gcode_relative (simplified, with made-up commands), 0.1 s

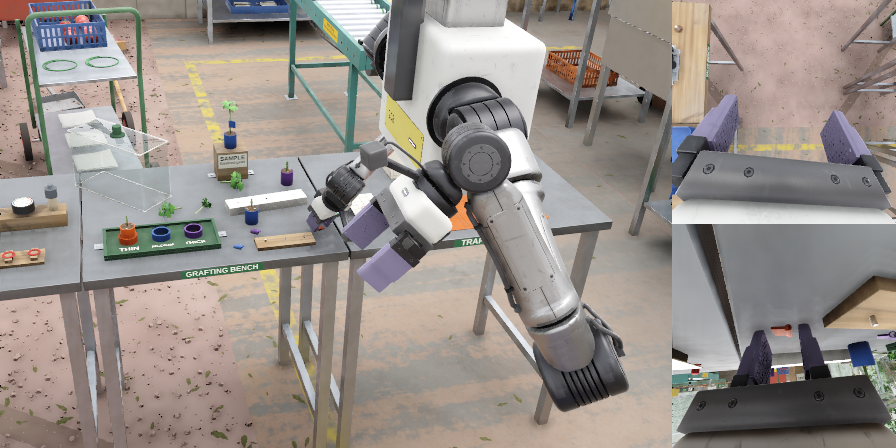R 128 -439 20, 25 -47 -85, 89 46 0, 33. L 301 482 527, 70 -1 -71, -9 -99 -7, 94. Camera 547 1211 1020, -23 -83 -51, -97 24 5

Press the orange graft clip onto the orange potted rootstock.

T1 G91 G1 X0.0 Y0.0 Z0.0 A0.0 B0.0 C0.0 S12.9
